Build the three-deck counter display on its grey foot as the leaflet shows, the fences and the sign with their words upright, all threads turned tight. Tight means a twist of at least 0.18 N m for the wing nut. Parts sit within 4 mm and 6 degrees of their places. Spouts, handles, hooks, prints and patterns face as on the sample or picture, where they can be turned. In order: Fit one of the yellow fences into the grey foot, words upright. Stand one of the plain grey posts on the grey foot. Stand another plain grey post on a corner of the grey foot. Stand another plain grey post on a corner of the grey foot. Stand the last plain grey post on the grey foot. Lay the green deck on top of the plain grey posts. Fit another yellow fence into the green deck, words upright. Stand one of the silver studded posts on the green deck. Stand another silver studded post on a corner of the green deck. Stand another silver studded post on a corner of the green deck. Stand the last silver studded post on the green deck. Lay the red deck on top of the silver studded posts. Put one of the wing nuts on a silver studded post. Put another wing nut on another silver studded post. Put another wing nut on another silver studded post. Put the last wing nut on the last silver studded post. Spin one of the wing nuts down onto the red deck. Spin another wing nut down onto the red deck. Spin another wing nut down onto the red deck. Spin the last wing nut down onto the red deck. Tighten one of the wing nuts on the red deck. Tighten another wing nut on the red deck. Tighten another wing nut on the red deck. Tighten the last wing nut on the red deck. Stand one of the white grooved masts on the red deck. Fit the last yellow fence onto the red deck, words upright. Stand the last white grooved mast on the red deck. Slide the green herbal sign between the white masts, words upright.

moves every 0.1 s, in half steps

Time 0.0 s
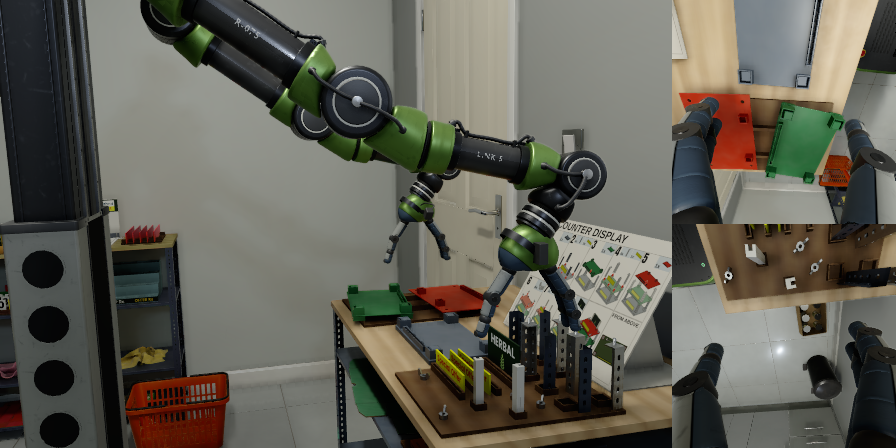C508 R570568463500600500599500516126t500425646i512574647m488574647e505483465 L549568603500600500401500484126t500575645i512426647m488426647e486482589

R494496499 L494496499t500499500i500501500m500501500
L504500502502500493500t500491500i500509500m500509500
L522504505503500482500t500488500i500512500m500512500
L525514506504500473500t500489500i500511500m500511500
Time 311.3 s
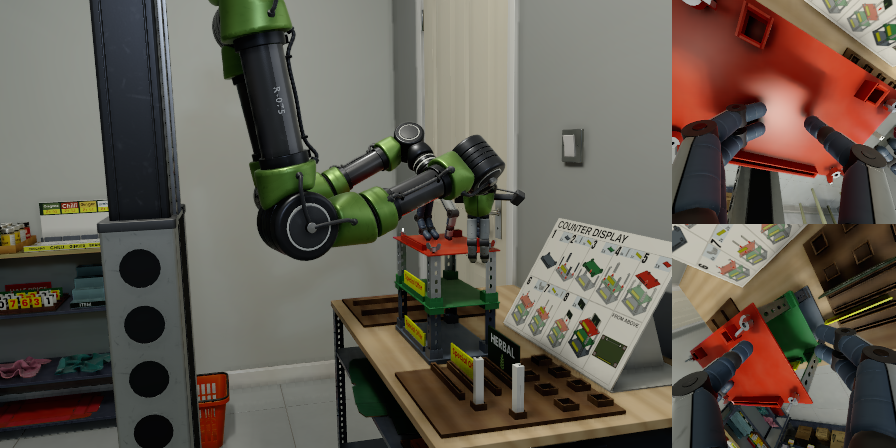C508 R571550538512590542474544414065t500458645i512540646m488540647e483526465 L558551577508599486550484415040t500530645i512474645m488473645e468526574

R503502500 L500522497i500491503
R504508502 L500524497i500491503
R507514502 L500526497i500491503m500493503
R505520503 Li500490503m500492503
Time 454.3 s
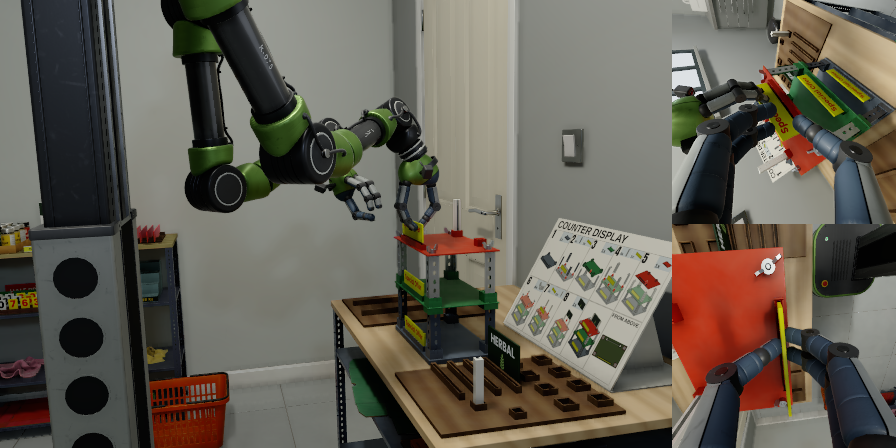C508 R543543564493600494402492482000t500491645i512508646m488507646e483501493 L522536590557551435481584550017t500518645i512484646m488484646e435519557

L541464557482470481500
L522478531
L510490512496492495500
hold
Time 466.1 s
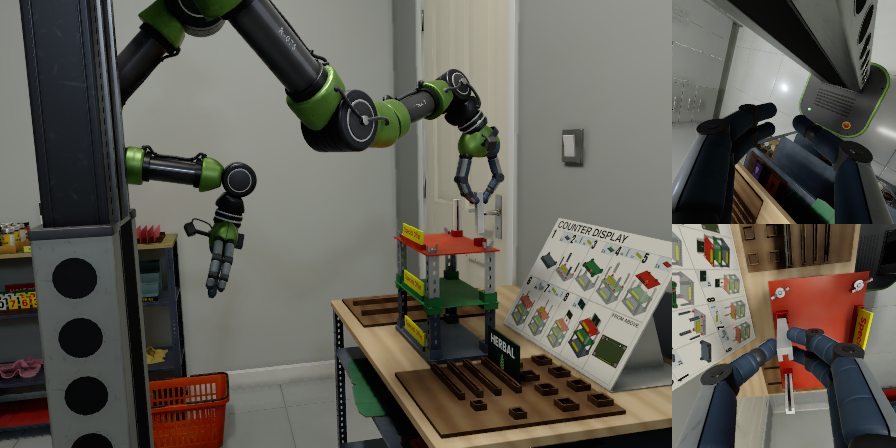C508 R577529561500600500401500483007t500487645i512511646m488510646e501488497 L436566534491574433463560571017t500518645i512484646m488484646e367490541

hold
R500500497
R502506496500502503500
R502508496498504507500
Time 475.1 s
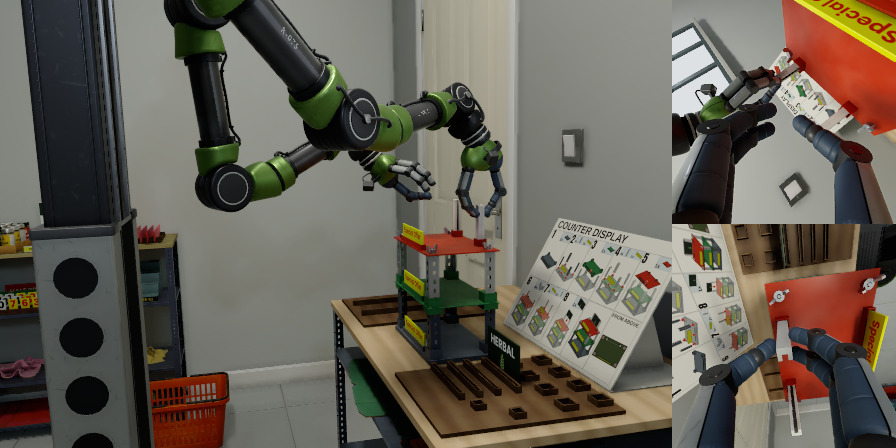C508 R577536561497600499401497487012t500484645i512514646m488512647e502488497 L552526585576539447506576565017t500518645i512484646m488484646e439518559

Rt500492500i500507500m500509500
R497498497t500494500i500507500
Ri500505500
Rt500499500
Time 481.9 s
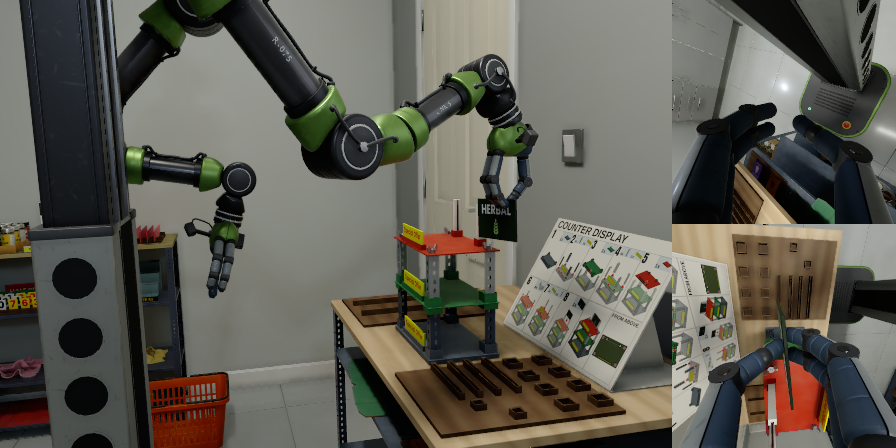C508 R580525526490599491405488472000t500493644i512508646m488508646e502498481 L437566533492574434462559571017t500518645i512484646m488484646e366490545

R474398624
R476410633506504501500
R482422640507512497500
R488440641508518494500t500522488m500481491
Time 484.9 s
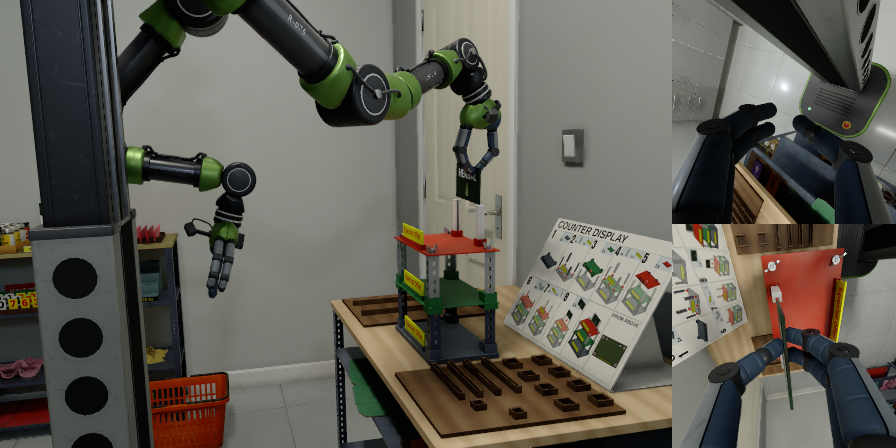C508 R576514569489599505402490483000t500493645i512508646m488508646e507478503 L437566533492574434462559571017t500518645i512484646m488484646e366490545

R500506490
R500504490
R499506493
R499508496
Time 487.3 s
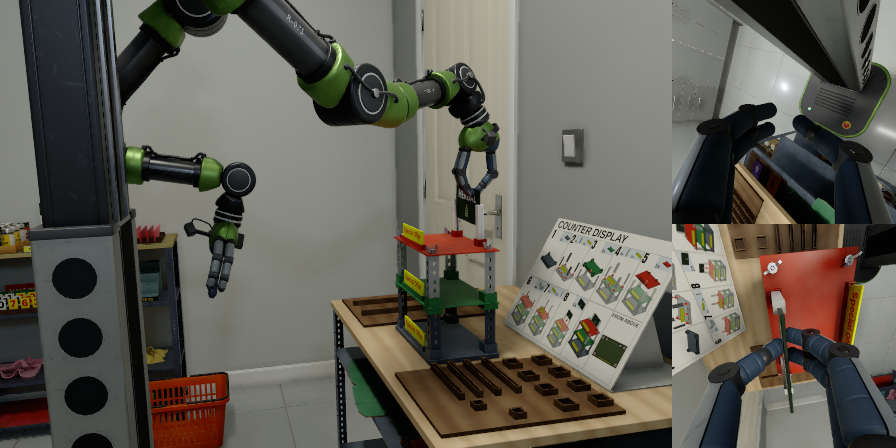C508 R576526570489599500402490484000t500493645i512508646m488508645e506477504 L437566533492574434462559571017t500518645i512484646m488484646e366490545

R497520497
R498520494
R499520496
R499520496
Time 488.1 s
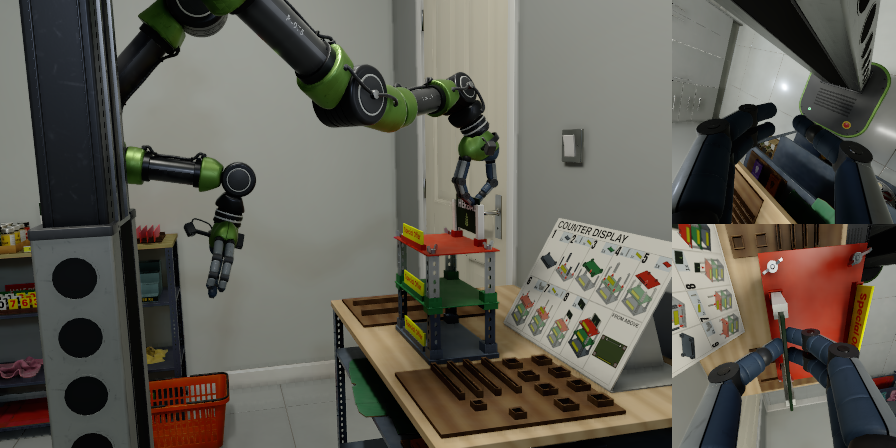C508 R576531570489599500402489484000t500493645i512508646m488508645e506478504 L437566533492574434462559571017t500518645i512484646m488484646e366490545

R499510496
hold
hold
hold
R498502494499500498500
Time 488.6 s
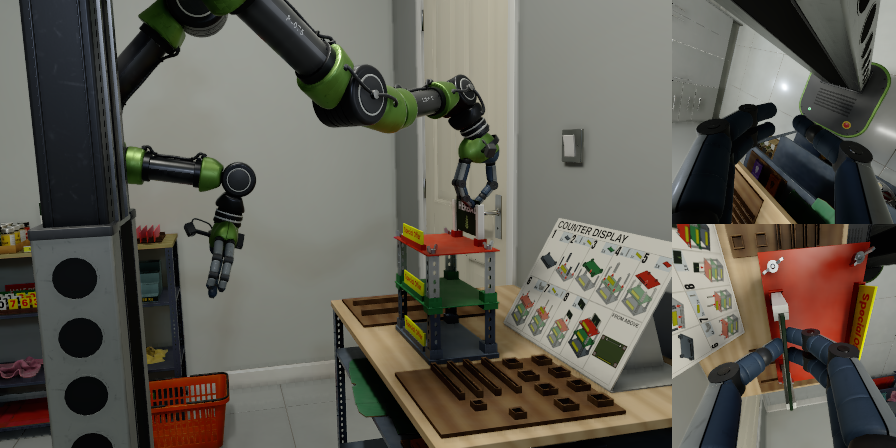C508 R576532570489599500402489484000t500493645i512508646m488508646e506478504 L437566533492574434462559571017t500518645i512484646m488484646e366490545

R498502494499500496500
R499502496499500493500
R499504496
R499506496
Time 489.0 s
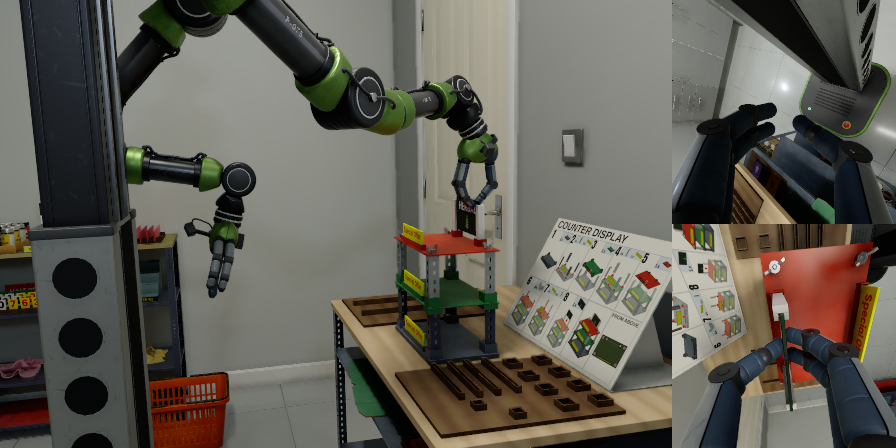C508 R576532570492600499402492484000t500493645i512508646m488508645e505479503 L437566534492574434462559571017t500518645i512484646m488484646e366490545

R498508494
R499508496
hold
hold
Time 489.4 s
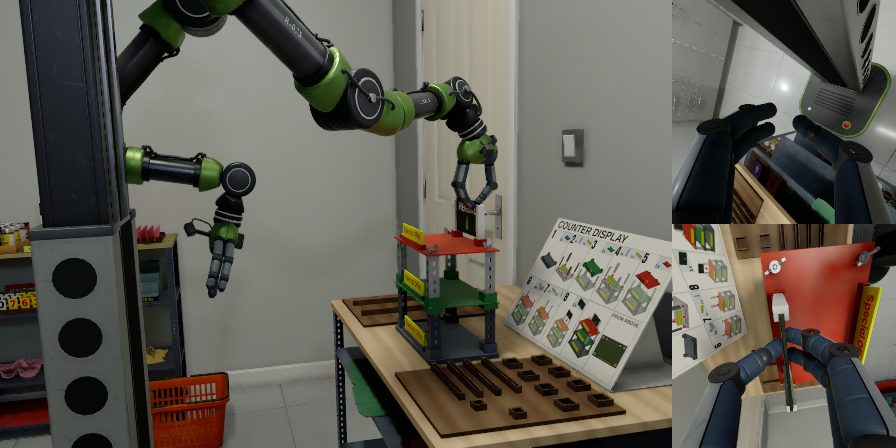C508 R576533570493600499402493484000t500493645i512508646m488508645e505479503 L437566533492574434462559571017t500518645i512484646m488484646e366490545

hold
R499498496
hold
hold
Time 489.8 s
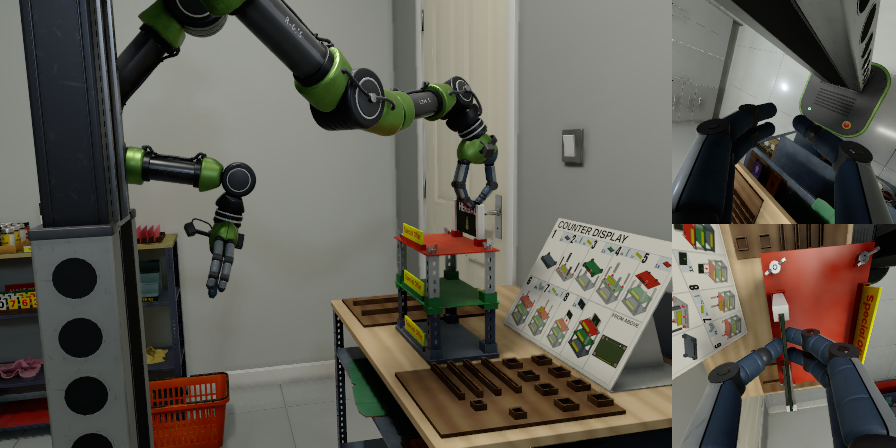C508 R576532570492600499402492484000t500493645i512508646m488508645e505479503 L437566533492574434462559571017t500518645i512484646m488484646e366490545

hold
R497498497
R497498497
hold
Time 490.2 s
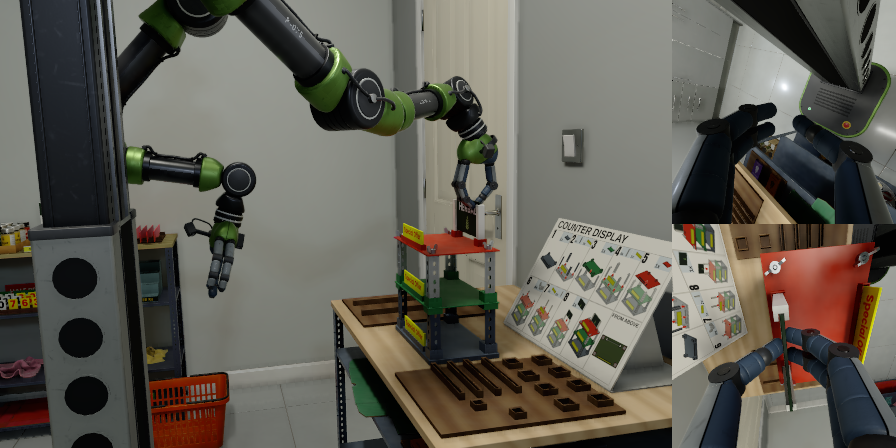C508 R576532570492600499402492484000t500493645i512508646m488508645e505479503 L437566533492574434462559571017t500518645i512484646m488484646e366490545

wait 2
Rt500511495i500489495m500490495
Rt500499500i500499500m500499500
Rt500499500i500501500m500501500
Rt500498500i500503500m500503500
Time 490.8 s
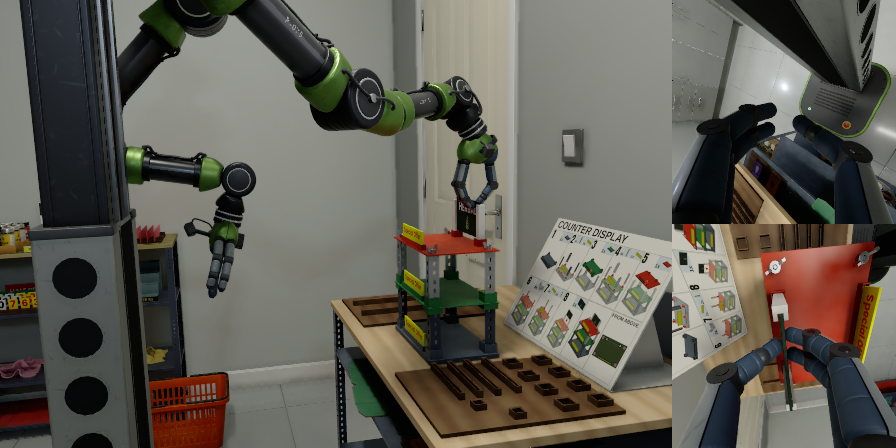C508 R576532570493600499402493484002t500491645i512509647m488509646e505479503 L437566533492574434462559571017t500518645i512484646m488484646e366490545

Rt500497500i500504500m500504500
Rt500495500i500505500m500505500
Rt500495500
Ri500502500m500502500
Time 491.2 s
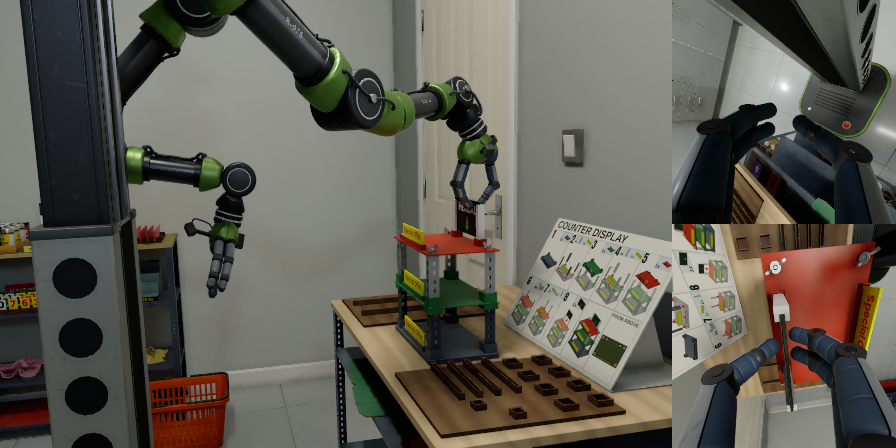C508 R576532570493600499402492484011t500486645i512514647m488514646e505479503 L437566533492574434462559571017t500518645i512484646m488484646e366490545

Rt500498500
hold
R497490497m500500501
R497474497
R494456489504502502500
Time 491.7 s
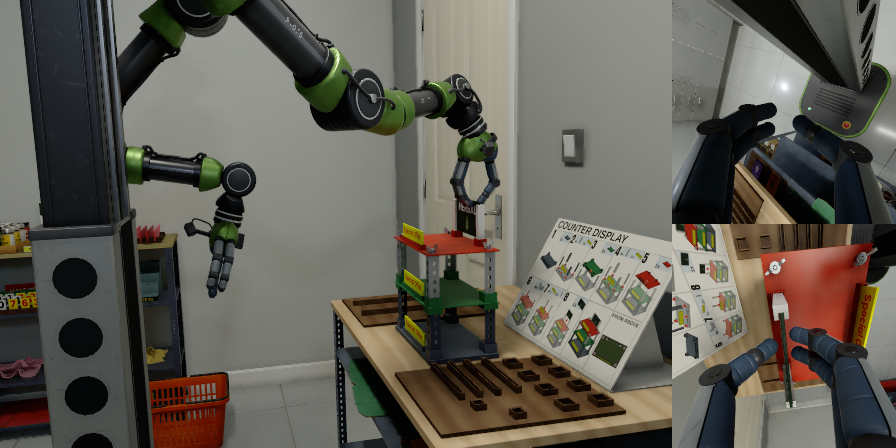C508 R576530570493600499402493484013t500485645i512514647m488515647e505479503 L437566533492574434462559571017t500518645i512484646m488484646e366490545

R487442477512506508500
R471456449529516520500
R451490411550528534500
R437534381566538544500
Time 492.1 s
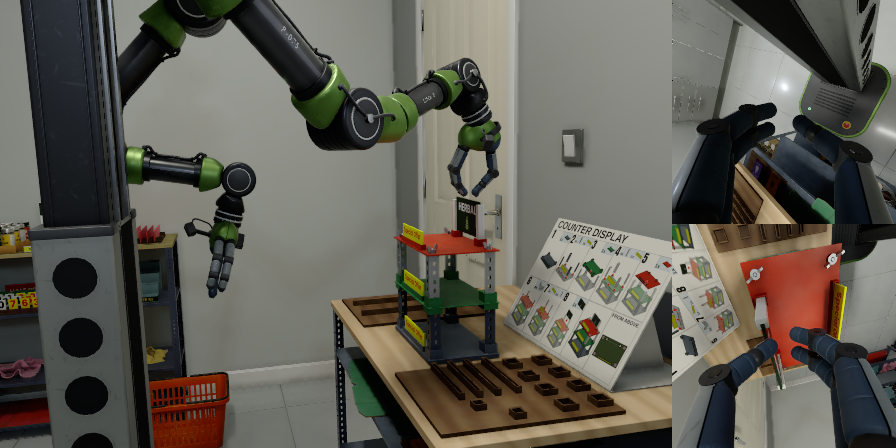C508 R571525561482596520402483492013t500485645i512514647m488514647e503488495 L437566534492574433462559571017t500518645i512484646m488484646e366490545

R433568366573544549500
R435586368573548552500
R434596371568552553500
R435598375564556554500
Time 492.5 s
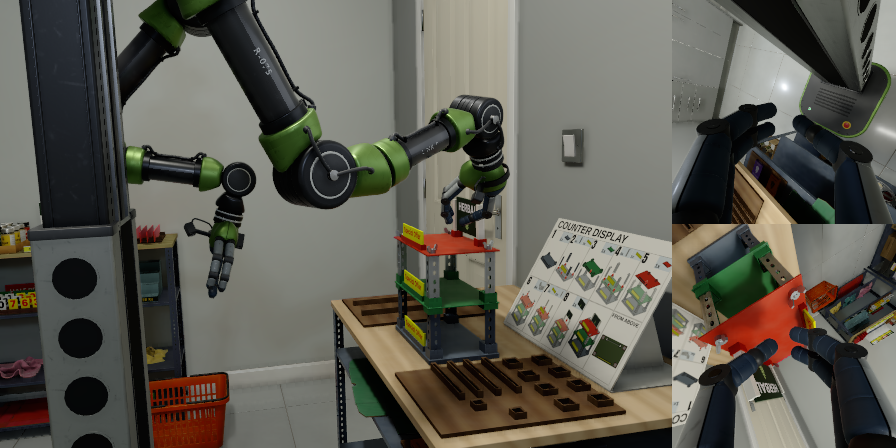C508 R560539540469571563411455506013t500485645i512514647m488514647e490508469 L437566533492574434462559571017t500518645i512484646m488484646e366490545

R434600376560558555500
R434596383552560555500
R435590388547558555500
R443574404539550548500
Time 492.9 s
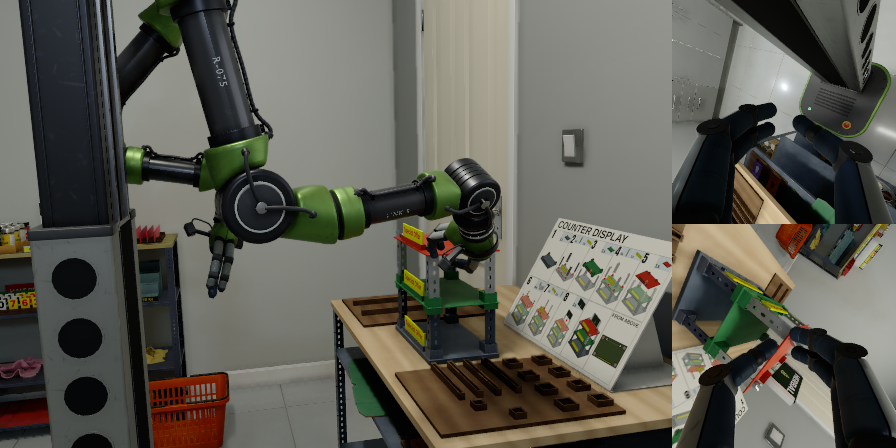C508 R549554521478538590434427515013t500485645i512514647m488514647e469517452 L437566533492574434462559571017t500518645i512484646m488484646e366490545

R455558426530540537500
R470536453520526525500
R484520477
hold
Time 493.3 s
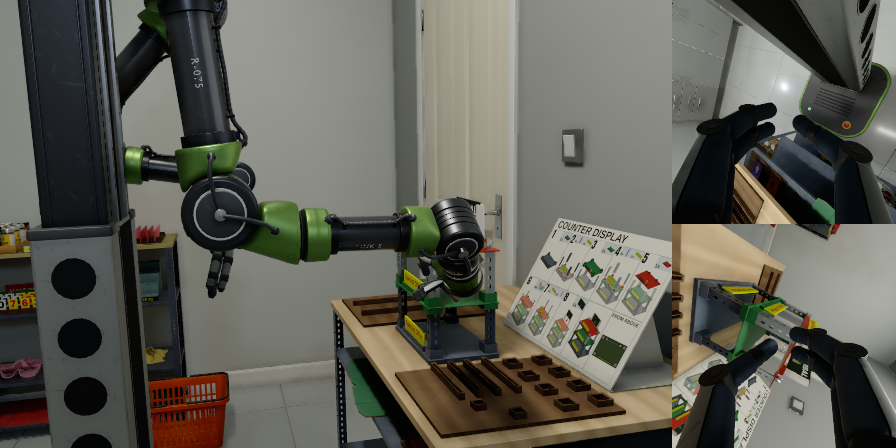C508 R544560513488525596447416515013t500485645i512514647m488514647e458519448 L436566533492574434462559571017t500518645i512484646m488484646e366490545

hold
R500500500498500501500
hold
hold
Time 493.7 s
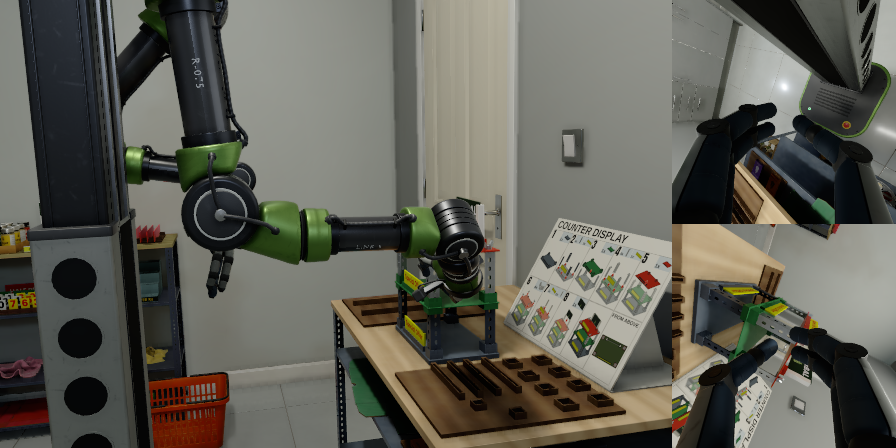C508 R544560513488525596448416516013t500485645i512514647m488514647e458519448 L437566533492574434462559571017t500518645i512484646m488484646e366490545

R505488516497492493500t500504500i500496500m500495500
R514476533490484485500i500495500m500494500
R526456561481474474500t500504500i500495500m500494500
R535440582474464464500t500504501i500495500m500494500
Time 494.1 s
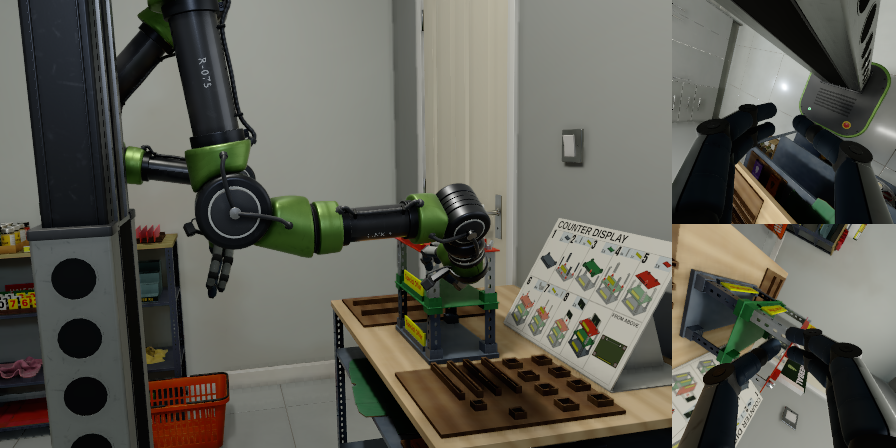C508 R547556520481533593439422515004t500489645i512510647m488509647e462518449 L437566533492574434462559571017t500518645i512484646m488484646e366490545

R543424604468458457500t500504501i500495500m500494500
R546416614463454450500t500505500i500495500
R545410620458454451500t500504498i500497499m500496498
R544408621455454454500t500513494i500490496m500490495
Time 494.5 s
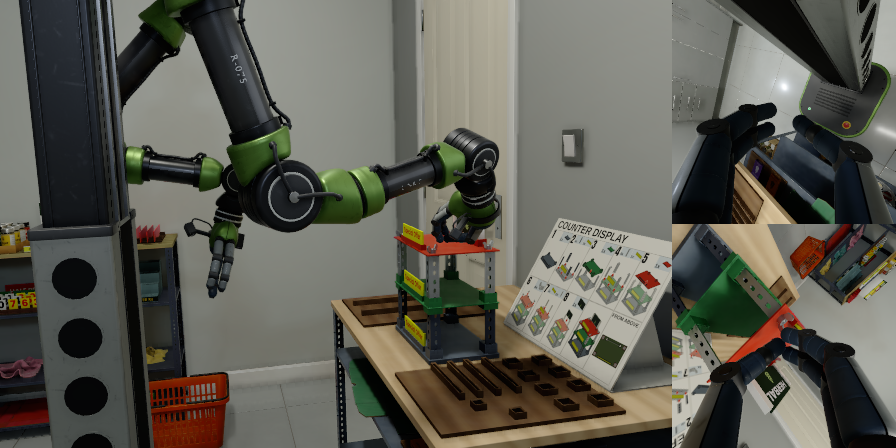C508 R555543538471559576417445511000t500493645i512505646m488504646e478515458 L437566533492574434462559571017t500518645i512484646m488484646e366490545

R545406623452458456500t500520489i500484492m500484492
R545406623449460459500t500522487i500482491m500483491
R546410624446464459500t500514492i500489494m500488494
R549414625445464460500t500506496i500495497m500494497
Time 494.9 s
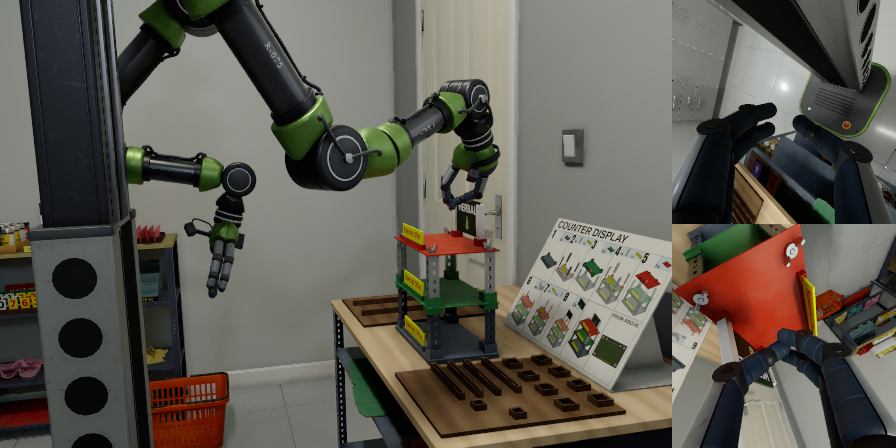C508 R563529559473584547405469502000t500498643i512502645m488501645e495503478 L437566533492574434462559571017t500518645i512484646m488484646e366490545

R552422628442466460500t500499500i500500499m500499500
R552430625440464458500t500498501i500501501m500501501
R544456609447468460500m500501500
R532486585457470465500
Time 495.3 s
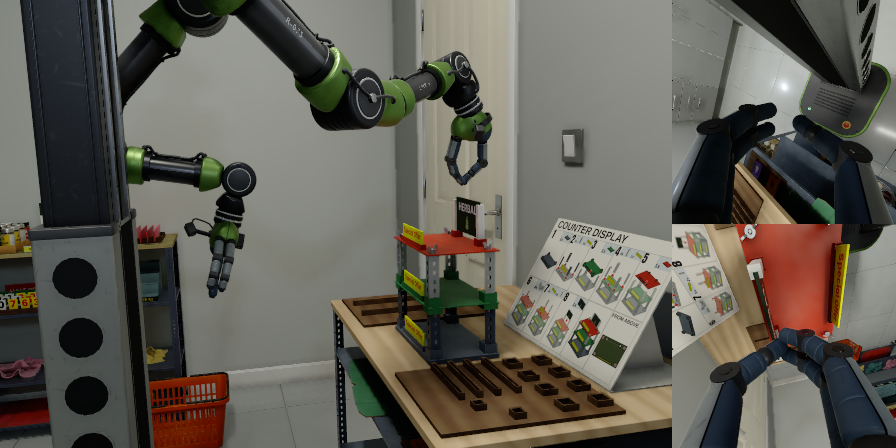C508 R572519578488599512401490489000t500495644i512504646m488503646e505479504 L437566534492574434462559571017t500518645i512484646m488484646e366490545

R519518549473480476500
R509534521
R501532502
R499520496
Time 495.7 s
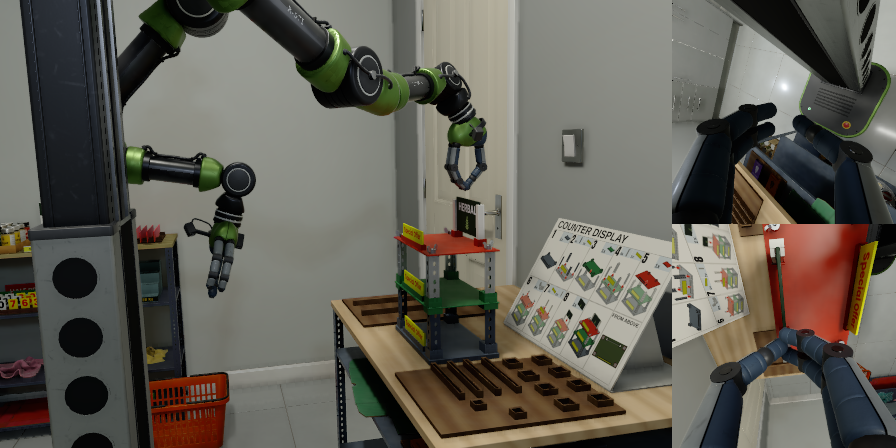C508 R574523583495600502402496483000t500495644i512504646m488503646e505469511 L437566534492574434462559571017t500518645i512484646m488484646e366490545

hold
hold
hold
Rm500499500
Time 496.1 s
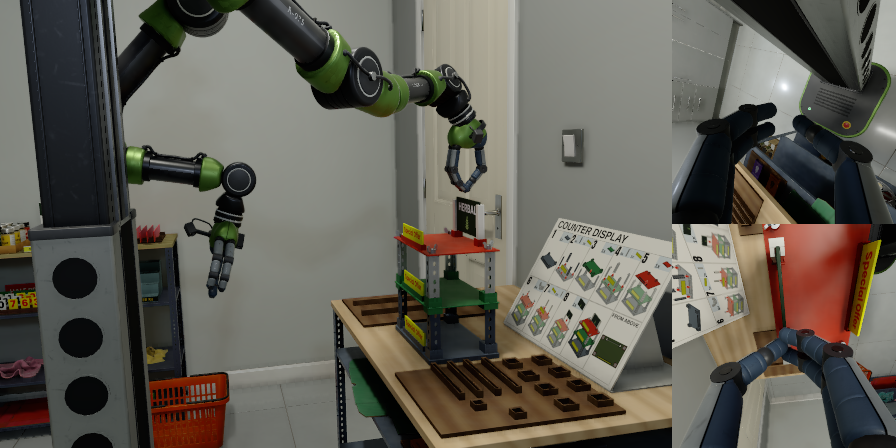C508 R574524583496600502402496483000t500495644i512504646m488503646e505469511 L437566533492574434462559571017t500518645i512484646m488484646e366490545

R497500497
R498504494502500499500
R498510494500500497500i500499499
R496512495500502497500
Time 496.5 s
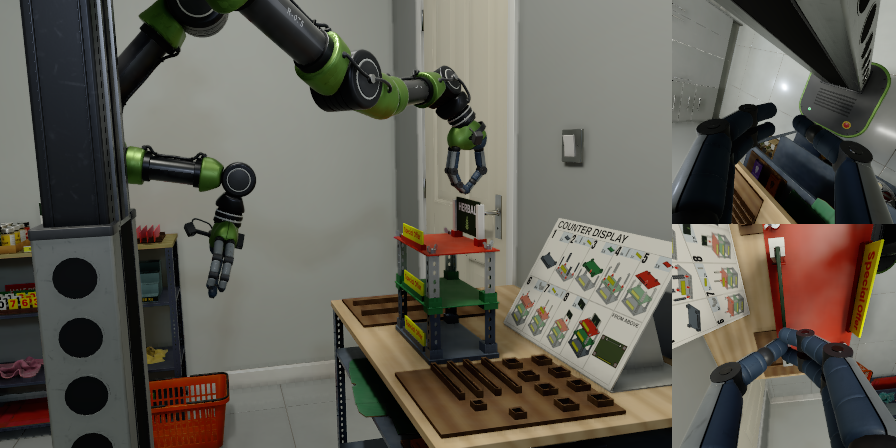C508 R574525583497600503401497483000t500495644i512503646m488503646e505470511 L437566533492574434462559571017t500518645i512484646m488484646e366490545

R495512497500502497500
R495512497
R496512495
R497510497
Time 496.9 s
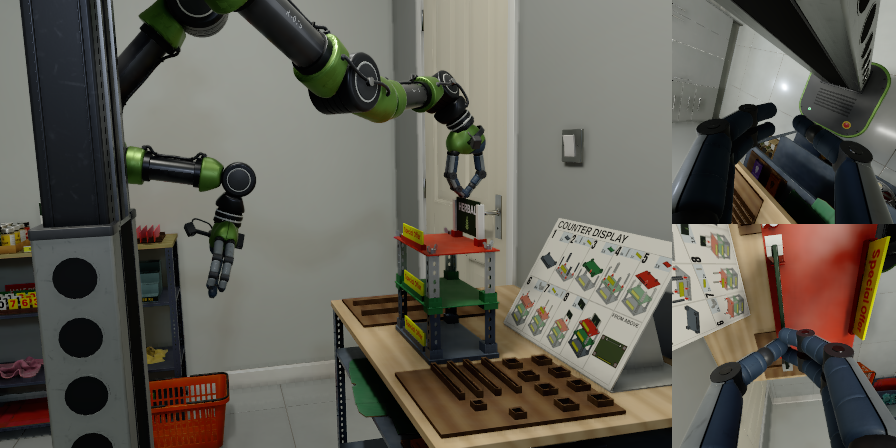C508 R574528583497600503401498484000t500495644i512503646m488503646e504471511 L437566533492574434462559571017t500518645i512484646m488484646e366490545

R497512497
R497514497
R497518497
R499520496
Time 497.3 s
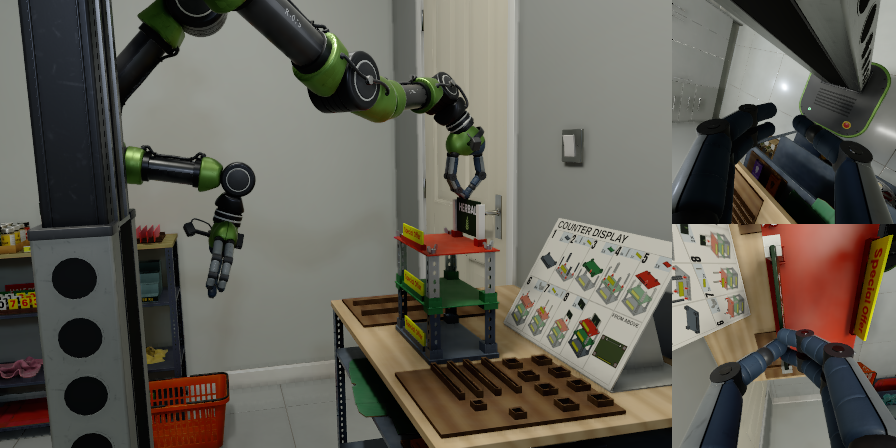C508 R574528583498600503401499484000t500494644i512502645m488502645e504471511 L436566533492574434462559571017t500518645i512484646m488484646e366490545

hold
R499518496
R500500497
Ri500502502
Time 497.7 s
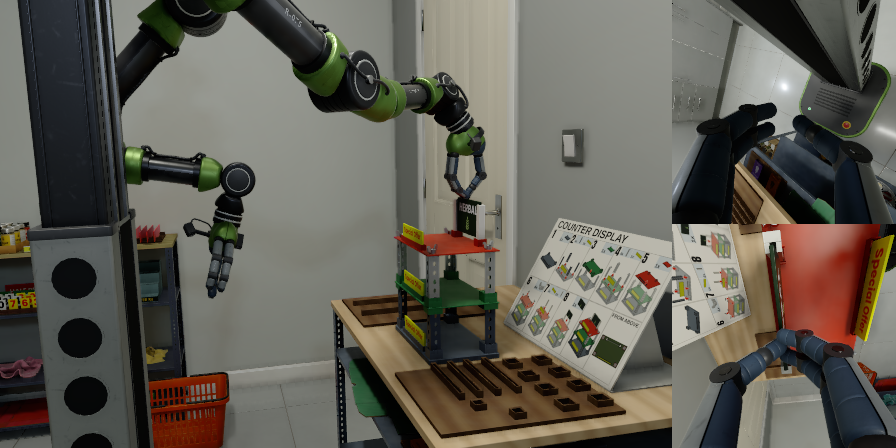C508 R574528583498600503401498484000t500494645i512502645m488502645e504471511 L436566533492574434462559571017t500518645i512484646m488484646e366490545

hold
Ri500501501
hold
hold
